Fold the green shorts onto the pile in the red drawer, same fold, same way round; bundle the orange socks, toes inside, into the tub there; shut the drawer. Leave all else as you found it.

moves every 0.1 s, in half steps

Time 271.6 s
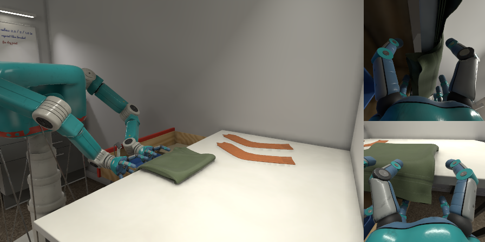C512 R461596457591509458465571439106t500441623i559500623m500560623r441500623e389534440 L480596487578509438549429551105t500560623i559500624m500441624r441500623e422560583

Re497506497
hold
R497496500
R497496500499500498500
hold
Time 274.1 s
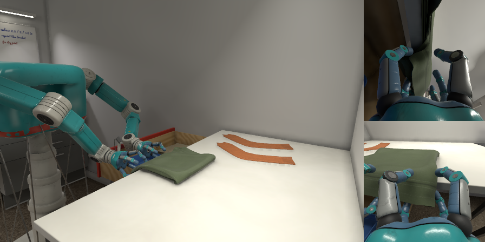C512 R460590459590509458465570438057t500464623i536500623m500535623r463500624e390531439 L478590487577509437550430551057t500533624i537500623m500463623r465500623e423558586

Rt500506500i494500500m500495500r506500500 Lt500494500i495500500m500506500r505500500
R500494503t500506500i494500500m500495500r506500500 L498494501i494500500m500506500r505500500
Rt500506500i494500500m500495500r506500500 L497494500t500494500i494500500m500506500r505500500
R498494501t500506500i494500500m500495500r506500500 L496494501i494500500m500506500r505500500
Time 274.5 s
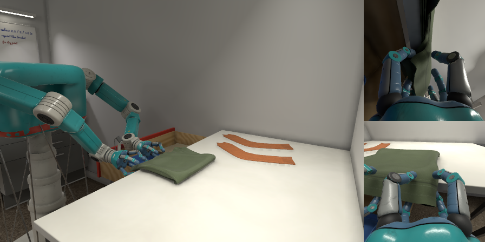C512 R460590460590509458465570438044t500472623i529500623m500530623r469500624e390531440 L478590487577509437550430551044t500527624i531500623m500469623r470500623e424557586

R497494503t500506500i494500500m500495500r507500500 Lt500495500i494500500m500506500r505500500
R500494503t500505500i494500500m500495500r507500500 L497496500i494500500m500506500r505500500
R500496503t500506500i494500500m500494500r507500500 L497496500t500495500i494500500m500506500r505500500
Ri494500500m500494500r507500499 Li494500500m500506500r505500500
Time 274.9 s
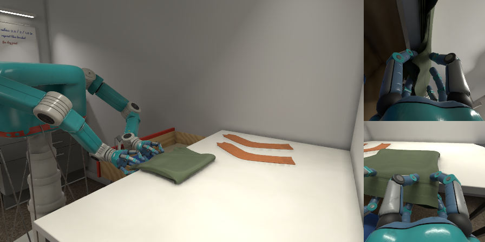C512 R460589460590509458465570438032t500478623i523500624m500524623r476500624e390530440 L478590487577509437550430551033t500522624i526500624m500476624r476500623e424557586

R497498503t500501500i498500500m500496500r504500499 Li494500499m500506499r505500500
Rt500505498i492500497m500492497r509500497 Lt500496499i493500499m500506499r505500500
R498496501t500504500i496500500m500495500r505500500 Li494500500m500505500r505500500
Rt500506497i491500496m500491496r508500496 L497496500t500498499i497500499m500502499r502500499
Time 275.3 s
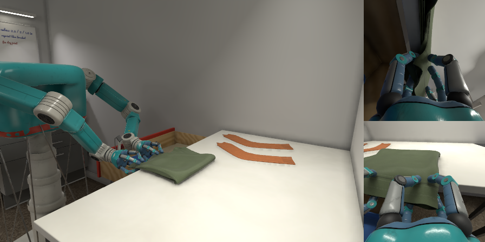C512 R460590461590509458465570438020t500483622i517500622m500517622r483500622e390530440 L478590487577509437550430551022t500518623i519500623m500482623r481500623e424557586

Rt500511495i483500492m500484492r516500492 Lt500491497i488500495m500511495r511500495
Rt500516491i477500486m500478487r522500487 Lt500485492i479500488m500520488r520500489
Lt500483490i476500485m500523486r523500486
Rm500482489 Lt500486492i481500488m500519489r518500489
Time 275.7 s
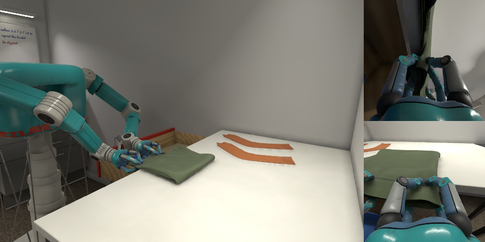C512 R460589461590509458465570438008t500489620i510500620m500510619r489500620e390530440 L477589487577509437550430551007t500511621i512500620m500490619r489500619e424557586

Rt500512493i482500488r517500489
Lm500517490
hold
Li481500488m500518489r517500490
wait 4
Lr518500489
hold
hold
R500494500 L498494501
R500490500 L500490500
R500486500 L502486499
R502484499501500502500 L502484499501500502500
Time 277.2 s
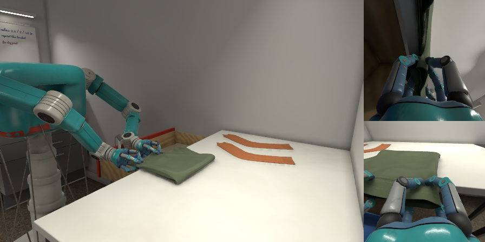C512 R461588461590509458465570438008t500489620i510500620m500510619r489500620e390529440 L478588487577509437550430551007t500511621i512500620m500490620r490500619e424557587

R502482499 L502482499
R502478499501500502500 L502478499501500502500e514482501
R505472496501500504500 L504474499504500502500
R506470495501500504500 L505470496504500502500
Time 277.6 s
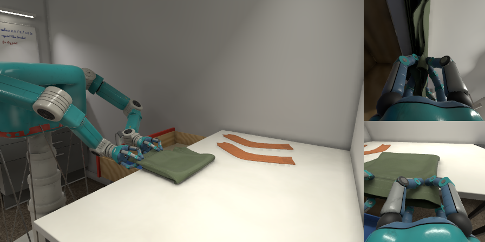C512 R461584460590511458463570439008t500489620i510500620m500510619r489500620e392525438 L479584487577511437551430550007t500511621i512500620m500490620r490500619e427553587

R506466495503500503500 L505466496503500503500
R506462495504500505500 L506462495503500503500
R509456495502500506500 L509458495504500505500
R510456494502500506500 L509456492504500505500
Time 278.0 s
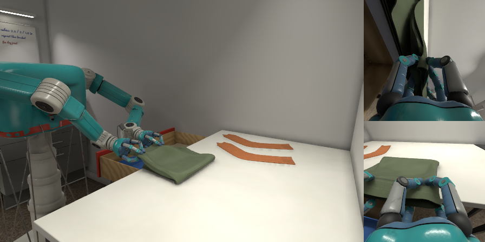C512 R463577459590515458460570440008t500489620i510500620m500510619r489500620e393518434 L480577485577515438553430548007t500511621i512500620m500490620r490500619e430548587

R510452494502500506500 L512452492504500505500
R512452492502500506500t500512493 L512452492504500505500
R515450490502500506500 L513452491504500505500
R515452490502500506500 L512454490505500506500
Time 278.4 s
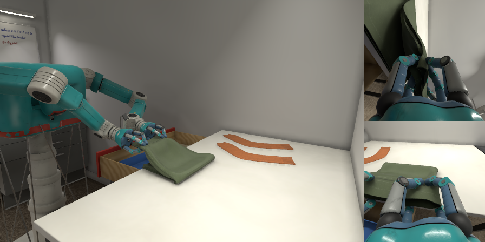C512 R466567457589520459457569442008t500489620i510500620m500510619r489500620e393509430 L483568483576520438555431546007t500511621i512500621m500490620r490500619e435540586

R516452489502500506500 L515452490505500506500
R516452489502500506500 L516452489504500505500
R516452489502500506500e497456490 L516452489504500505500
R516452489502500506500e497460490 L516454489504500505500
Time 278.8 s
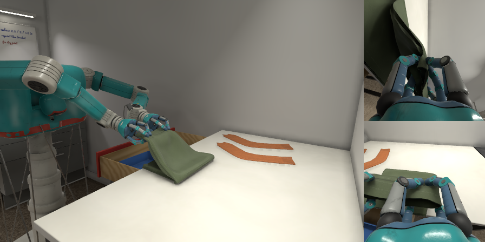C512 R470557454588525459454568443008t500489620i510500620m500510619r489500620e392500427 L487558481575525439558431544007t500511621i512500621m500490620r490500619e438531584

R518452490504500507500 L515454490504500505500
R516452489505500506500 L515452490505500506500
R515452490502500506500 L515454490505500506500
R515452490502500506500 L515452490504500505500
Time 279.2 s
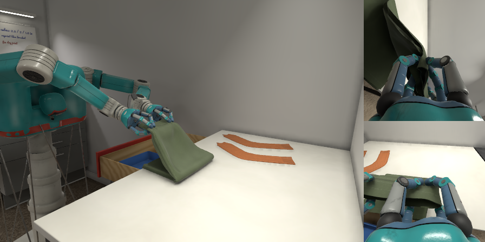C512 R474548452586531460450567445008t500489620i510500620m500510619r489500620e391493424 L491549478574530440561433542007t500511621i512500621m500490620r490500619e441521581

R516450489 L515452490504500505500
R516452489501500504500 L516452489504500505500
R519450489502500506500 L518452487504500505500
R516450489502500506500 L516452489503500503500t500487492
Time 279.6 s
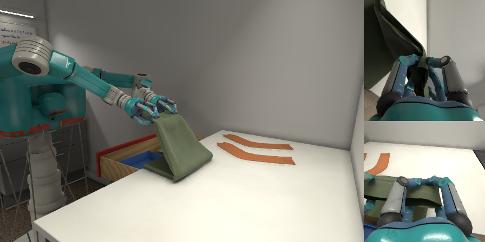C512 R478538449585535460448566446008t500489620i510500620m500510619r489500620e389487422 L495539476573535441563434540007t500511621i512500621m500490620r490500619e442512578

R515450490504500505500 L515452490503500503500
R513450491504500505500 L513452491504500505500
R508452493501500504500 L509452492504500505500
R505448496501500504500 L506450495504500505500
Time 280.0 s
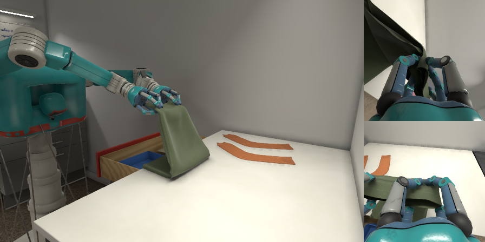C512 R482528447583539461445565447008t500489620i510500620m500510619r489500620e388481421 L498529474572538442565435538007t500511621i512500621m500490620r490500619e443503574

R502448499t500512493 L502450499
R496448501501500502500 L498450501503500503500
R493450504501500502500r518500489 L495450504
R491448505501500502500 L494448505503500500500
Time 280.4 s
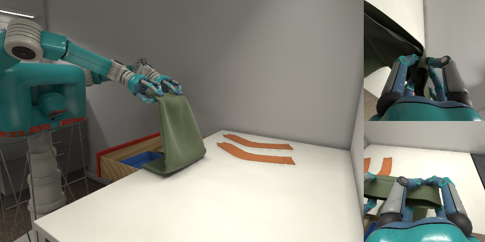C512 R481518447583541462444564448008t500489620i510500620m500510619r489500620e385476421 L499519473571541443567436537007t500511621i512500621m500490620r490500619e442496574

R490446506500500503500 L490448506
R488446508500500503500i481500489 L487448506501500502500
R485448507501500502500 L485450507
R484448509e484470503 L487450509501500502500e491464508
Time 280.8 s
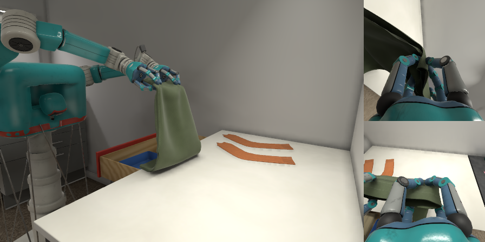C512 R479507449582543462443564449008t500489621i510500620m500510620r490500620e383470421 L496509475571543443568436536007t500511621i512500621m500490620r490500619e441489575

R484450509i481500488m500482489e484470506 L485450510
R484452511t500513493 L482452510
R481452511501500502500 L481452511
R478454511 L479456513
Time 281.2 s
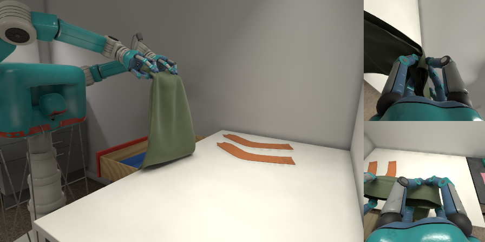C512 R476497451582544462442564449008t500489621i510500620m500510620r489500620e380464422 L493499477570543443568436536007t500511621i512500621m500490620r490500619e439483577

R476454515t500513492r519500488 L478456514
R475456516m500481489 L475456516
R475454516i480500488 L475456516
R475456514 L473456515
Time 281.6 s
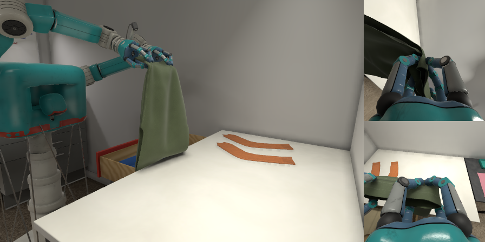C512 R471488454582544462442564449008t500489621i510500620m500510620r489500620e377459422 L488490480570543443568436536007t500511621i512500621m500490620r490500619e437478580

R476456512i480500487m500481488 L476456512
R479458513t500514492 L479458513
R482458513 L482462513
R484462509 L484464511
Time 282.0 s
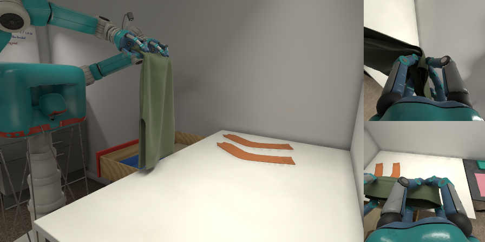C512 R467480457582544462442564449008t500489621i510500621m500510620r489500621e374455423 L484482483570543443568436536007t500511621i512500621m500490620r490500619e435474583

R485466507 L485466507
R487470506 L487468506
R490474506 L490474506
R490476506 L492478507
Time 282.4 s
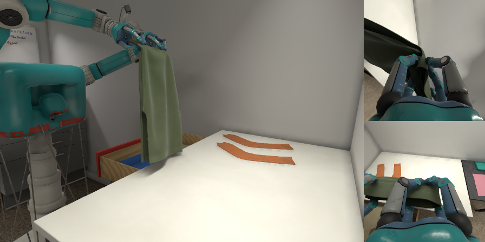C512 R465474458582544462442564449007t500489621i510500621m500510620r489500621e372453424 L482476484570543443568436536007t500511621i512500621m500490620r490500619e434471583

R491480505 L492480507
R493484504r520500487 L493484504
R494488502 L494488502
R495490504 L496490501
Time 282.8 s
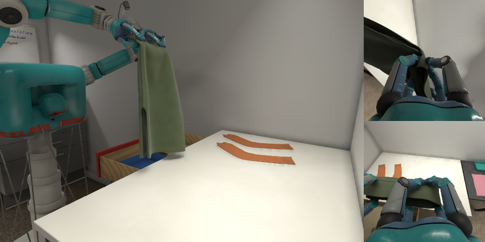C512 R464471459582544462442564449008t500489621i510500621m500510620r489500621e371451425 L481473485570543443568436536007t500511621i512500621m500490620r490500619e434470584

R497492503 L496492501
hold
hold
hold
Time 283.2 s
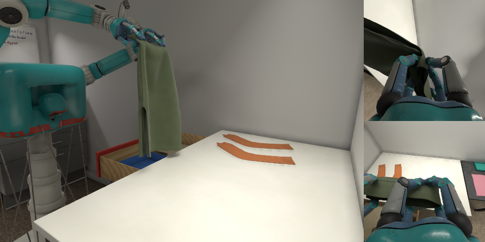C512 R464470459582544462442564449008t500489621i510500621m500510620r489500621e371451425 L481473485570543443568436536007t500511621i512500621m500490620r490500619e433470584

hold
hold
L496496501
hold
